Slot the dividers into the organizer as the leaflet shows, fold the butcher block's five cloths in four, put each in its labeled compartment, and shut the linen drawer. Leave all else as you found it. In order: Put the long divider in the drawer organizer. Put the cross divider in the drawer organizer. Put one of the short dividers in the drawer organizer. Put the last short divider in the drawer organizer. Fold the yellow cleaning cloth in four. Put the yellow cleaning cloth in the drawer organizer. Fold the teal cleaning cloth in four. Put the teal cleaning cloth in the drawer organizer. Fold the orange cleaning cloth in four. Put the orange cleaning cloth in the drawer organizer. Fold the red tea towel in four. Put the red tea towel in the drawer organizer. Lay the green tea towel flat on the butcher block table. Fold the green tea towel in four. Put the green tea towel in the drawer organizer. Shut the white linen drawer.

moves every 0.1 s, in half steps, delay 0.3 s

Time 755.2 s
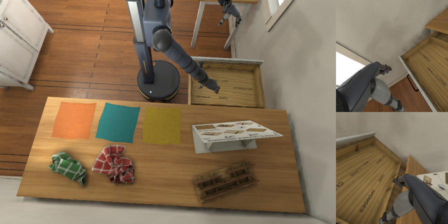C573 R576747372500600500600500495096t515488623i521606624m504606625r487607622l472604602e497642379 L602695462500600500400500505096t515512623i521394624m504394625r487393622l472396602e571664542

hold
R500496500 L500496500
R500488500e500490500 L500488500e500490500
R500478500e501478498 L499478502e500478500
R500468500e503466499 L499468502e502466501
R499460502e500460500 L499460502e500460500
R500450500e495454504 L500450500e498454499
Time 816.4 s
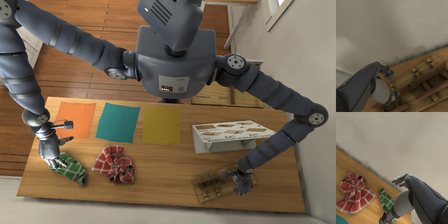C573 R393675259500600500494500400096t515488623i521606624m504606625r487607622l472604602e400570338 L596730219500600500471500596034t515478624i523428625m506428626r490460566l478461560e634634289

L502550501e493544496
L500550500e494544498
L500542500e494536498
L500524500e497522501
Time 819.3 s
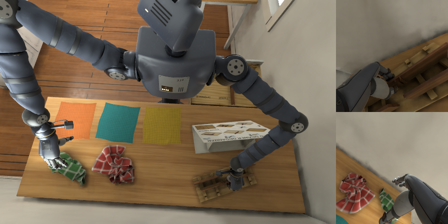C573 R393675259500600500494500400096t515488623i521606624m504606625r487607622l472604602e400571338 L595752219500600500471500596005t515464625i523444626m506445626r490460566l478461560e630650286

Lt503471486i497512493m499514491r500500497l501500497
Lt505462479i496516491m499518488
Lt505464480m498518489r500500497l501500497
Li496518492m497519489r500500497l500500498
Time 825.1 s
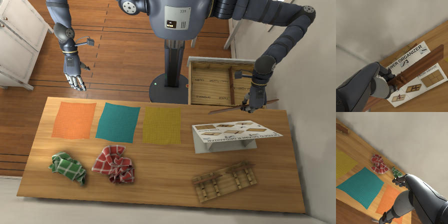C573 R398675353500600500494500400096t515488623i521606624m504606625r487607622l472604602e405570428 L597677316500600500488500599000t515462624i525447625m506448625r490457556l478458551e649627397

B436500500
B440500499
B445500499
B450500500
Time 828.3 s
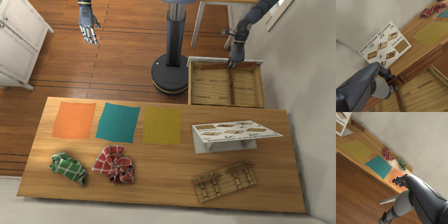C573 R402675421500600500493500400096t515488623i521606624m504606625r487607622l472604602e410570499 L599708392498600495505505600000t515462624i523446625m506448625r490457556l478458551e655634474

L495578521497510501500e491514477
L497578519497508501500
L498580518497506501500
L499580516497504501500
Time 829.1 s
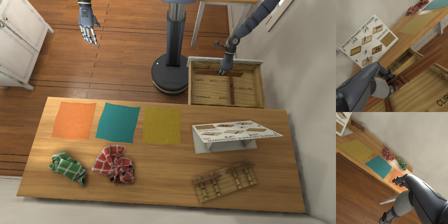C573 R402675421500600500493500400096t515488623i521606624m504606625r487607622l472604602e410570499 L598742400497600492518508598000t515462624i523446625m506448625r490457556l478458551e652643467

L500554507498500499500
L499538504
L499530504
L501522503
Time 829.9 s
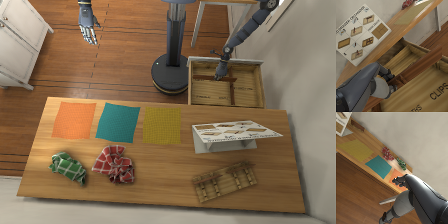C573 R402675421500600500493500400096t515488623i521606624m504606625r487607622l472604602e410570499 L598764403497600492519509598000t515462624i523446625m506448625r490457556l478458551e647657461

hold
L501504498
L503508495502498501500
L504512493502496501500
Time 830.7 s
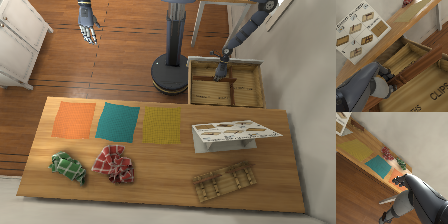C573 R402675421500600500493500400096t515488623i521606624m504606625r487607622l472604602e410570499 L598767402496600493517508598000t515462624i523446625m506448625r490457556l478458551e646659461

L502508497502498501500
hold
hold
hold
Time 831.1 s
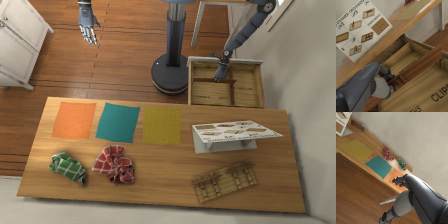C573 R402675421500600500493500400096t515488623i521606624m504606625r487607622l472604602e410570499 L599770402495600494514507599000t515462624i523446625m506448625r490457556l478458551e644662460

L503502499
L503506499
L500508500
L499510502
L499512502
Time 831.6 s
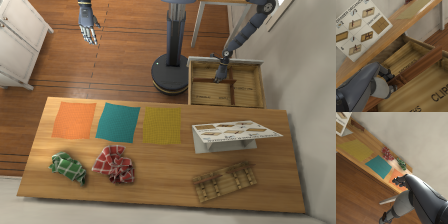C573 R402675421500600500493500400096t515488623i521606624m504606625r487607622l472604602e410570499 L599771401495600494514507599000t515462624i523446625m506448625r490457556l478458551e644662460

L498512499
L497510498499502502500
L496508499e495506497
L499510502499500502500e495506497
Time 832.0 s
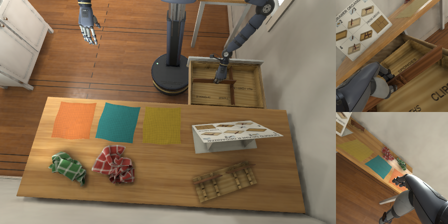C573 R402675421500600500493500400096t515488623i521606624m504606625r487607622l472604602e410570499 L599773401495600494514507599000t515462624i523446625m506448625r490457556l478458551e643663460

L502512501
L502512501499500504500
L502510501501500506500
hold
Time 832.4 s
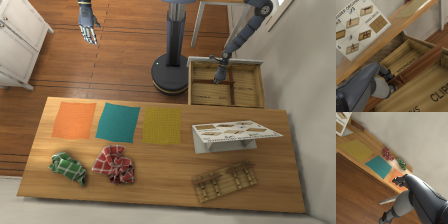C573 R402675421500600500493500400096t515488623i521606624m504606625r487607622l472604602e410570499 L599775401494600493514508599000t515462624i523446625m506448625r490457556l478458551e642666459

L500502500
hold
hold
L500504500
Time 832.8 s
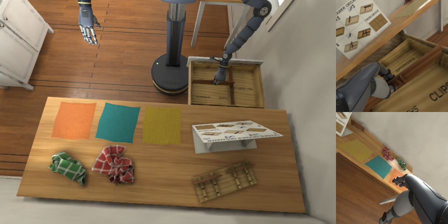C573 R402675421500600500493500400096t515488623i521606624m504606625r487607622l472604602e410570499 L599777401491599494514508599000t515462624i523446625m506448625r490457556l478458551e642667460

L500508500
L502512501
L502514501
L500516500
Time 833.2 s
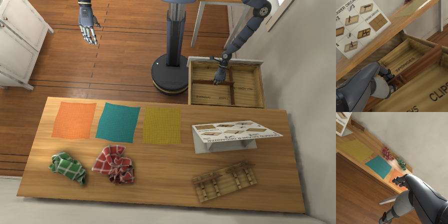C573 R402675421500600500493500400096t515488623i521606624m504606625r487607622l472604602e410570499 L599778401491599494514508599000t515462624i523446625m506448625r490457556l478458551e641667460

L500516500
L502516501
L502516501
L500516500
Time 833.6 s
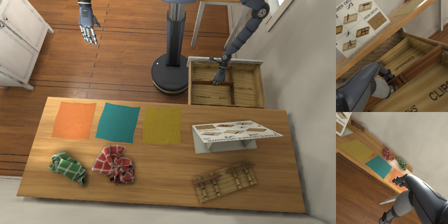C573 R402675421500600500493500400096t515488623i521606624m504606625r487607622l472604602e410570499 L599781401491599494514508599000t515462624i523446625m506448625r490457556l478458551e640671460

L500518500
L503516499
L500514500
L500512500
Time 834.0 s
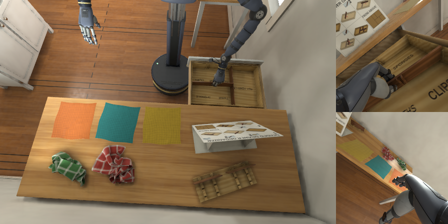C573 R402675421500600500493500400096t515488623i521606624m504606625r487607622l472604602e410570499 L599785401491599494514508599000t515462624i523446625m506448625r490457556l478458551e638674461

L500512500
L500510500
L502508501e495504497
hold
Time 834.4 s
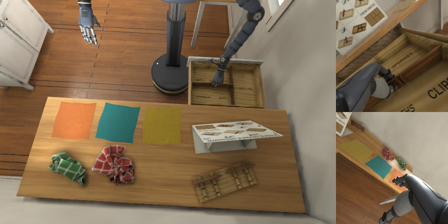C573 R402675421500600500493500400096t515488623i521606624m504606625r487607622l472604602e410570499 L599788401491599494514508599000t515462624i523446625m506448625r490457556l478458551e637676461

hold
hold
L502510501
L502512501
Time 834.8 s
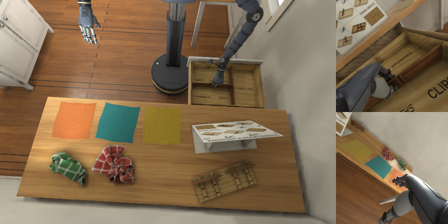C573 R402675421500600500493500400096t515488623i521606624m504606625r487607622l472604602e410570499 L599789401491599493514508599000t515462624i523446625m506448625r490457556l478458551e636676461

L501512503
hold
hold
L502510501
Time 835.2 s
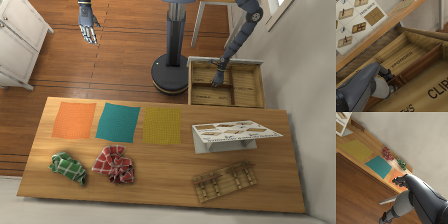C573 R402675421500600500493500400096t515488623i521606624m504606625r487607622l472604602e410570499 L599789401491599493514508599000t515462624i523447625m506448625r490457556l478458551e636677461

L502506501
L502504501
L502500501
L502498501
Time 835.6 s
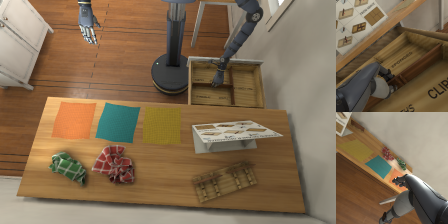C573 R402676421500600500493500400096t515488623i521606624m504606625r487607622l472604602e410570499 L599789401491599493514508599000t515462624i523447625m506448625r490457556l478458551e636677461

L500496500
hold
hold
hold
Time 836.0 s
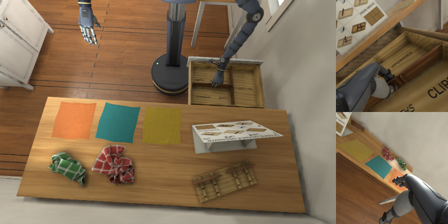C573 R402675421500600500493500400096t515488623i521606624m504606625r487607622l472604602e410570499 L599789401491599494514507599000t515462624i523446625m506448625r490457556l478458551e636676460

L502500501t501480492i498510496m500509495
L502502501t501500500i500501500m500501500
Lt500502500i500499500m500499500
Lt500502500i500498500m500498500
Lt499503499i500496499m499496499
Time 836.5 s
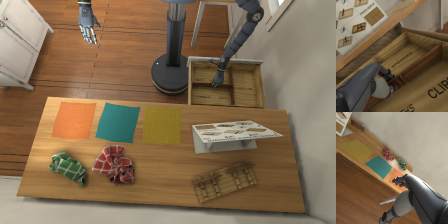C573 R402675421500600500493500400096t515488623i521606624m504606625r487607622l472604602e410570499 L599789401491599494514508599001t515463624i524446625m507447626r490457556l478458551e636676461

Lt499507500i500492500m500490500r500501502l500501501
Lt499514500i500485500m500483500r500503503l501503503
Lt500511500m500486500r500502506l500501504
Lm500492500r500501504l501502504
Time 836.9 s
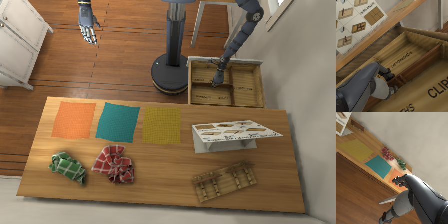C573 R402675421500600500493500400096t515488623i521606624m504606625r487607622l472604602e410570499 L599789401491599494514508599007t515466624i524443625m506444625r490457556l478458551e636676461

Lr500500503l501501506
Lr500500502
L500488500r500500502l500500503
L500472500r500500502
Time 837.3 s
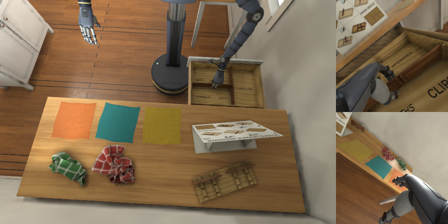C573 R402675421500600500493500400096t515488623i521606624m504606625r487607622l472604602e410570499 L599789401491599494514508599034t515477624i524429625m506429625r490459561l478461555e636676461

L500456500r500500502l500500501
L498444499r500500502
L498428496r500500502e529442496
L496418495500498500500e529436496
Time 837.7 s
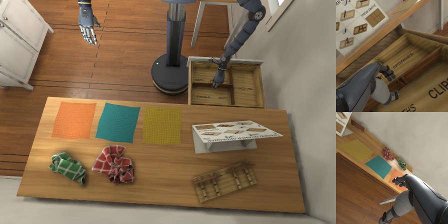C573 R402675421500600500493500400096t515488623i521606624m504606625r487607622l472604602e410570499 L599785401491599494514508599034t515478624i524429625m506429625r490460564l479461559e638674461

L492410494500496500500e527436499
L486408493503494499500e523438501
L482408488503492499500e518440498
L480408484503490499500
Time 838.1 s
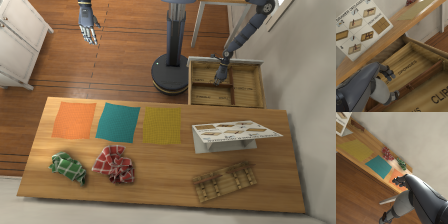C573 R402675421500600500493500400096t515488623i521606624m504606625r487607622l472604602e410570499 L598766400492599493512508599034t515478624i524429625m506429625r490460566l479461560e645659460

L476410482502488497500
L473410479502488497500
L471410478504488498500
L472410477504486498500
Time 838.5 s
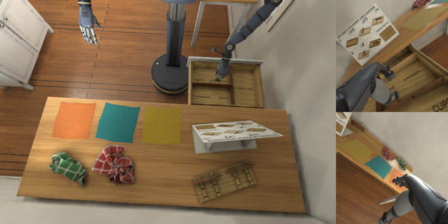C573 R402675421500600500493500400096t515488623i521606624m504606625r487607622l472604602e410570499 L595749398493600494506507600034t515478624i524429625m506429625r490460566l479461560e648650460

L471410478504486498500e495466482
L470408477503486499500e491464477
L471408475503486499500
L471410478502488497500
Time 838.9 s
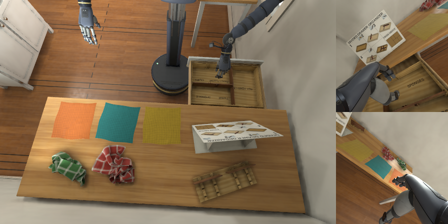C573 R402675421500600500493500400096t515488623i521606624m504606625r487607622l472604602e410570499 L588727393496600496495504600034t515478624i524429625m506429625r490460566l479461560e649641458

L471410478502488497500
L471410478504486498500
L472412477504486498500
L474414478502488497500e475462466
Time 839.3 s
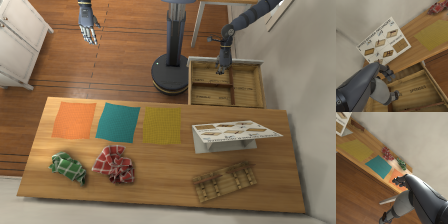C573 R402675421500600500493500400096t515488623i521606624m504606625r487607622l472604602e410570499 L582708388497600497485503599034t515478624i524429625m506429625r490460566l479461560e647635453

L476426482502490497500e477460470
L481440485503490499500
L486454488503492499500
L489466491501496498500
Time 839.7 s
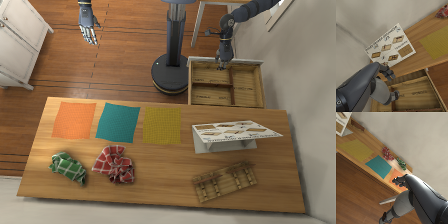C573 R402676421500600500493500400096t515488623i521606624m504606625r487607622l472604602e410571500 L576690384499600499476501597034t515478624i524429625m506429625r490460566l479461560e642627447

L492474494501498498500
L493480496500498500500
L497490498500498500500
hold
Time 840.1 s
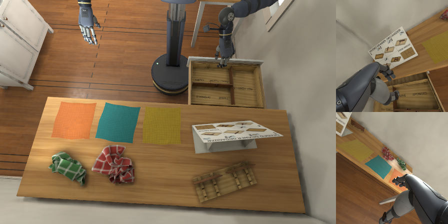C573 R402675421500600500493500400096t515488623i521606624m504606625r487607622l472604602e410570500 L574682382500600500473500596034t515478624i524429625m506429625r490460566l479461560e639624444

hold
hold
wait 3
B502500500
B506500500
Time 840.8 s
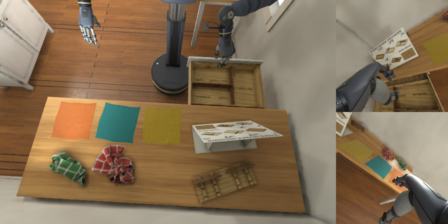C573 R402675421500600500493500400096t515488623i521606624m504606625r487607622l472604602e410570500 L574680382500600500472500596034t515478624i524429625m506429625r490460566l479461560e638623443

L501502498 B513500500
B521500500
B528500500
B534500501
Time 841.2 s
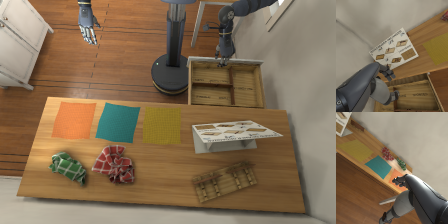C573 R402675420500600500493500400096t515488623i521606624m504606625r487607622l472604602e410570499 L573680381500600500472500596034t515478624i524429625m506429625r490460566l479461560e638623442

B540500501
B547500501
B552500500
B557500500
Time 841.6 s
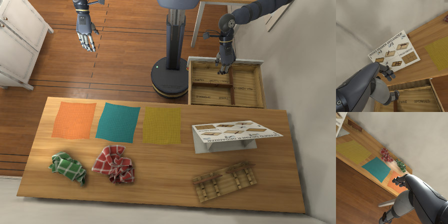C573 R401675406500600500494500400096t515488623i521606624m504606625r487607622l472604602e409570487 L573681368500600500472500596034t515478624i524429625m506429625r490460566l479461560e638623431

B561500500
B565500501
B568500501
B571500501
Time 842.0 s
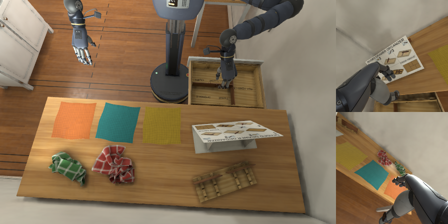C573 R400675380500600500494500400096t515488623i521606624m504606625r487607622l472604602e407570459 L571681342500600500471500596034t515478624i524429625m506429625r490460566l479461560e636623403

B573500501
B574500501
B574500500
B573500500
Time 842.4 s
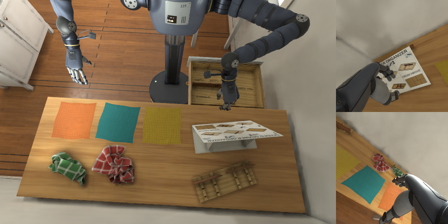C573 R398675354500600500494500400096t515488623i521606624m504606625r487607622l472604602e406570436 L570681315500600500471500596034t515478624i524429625m506429625r490460566l479461560e635623381

B572500501
B571500501
B568500501
B565500500
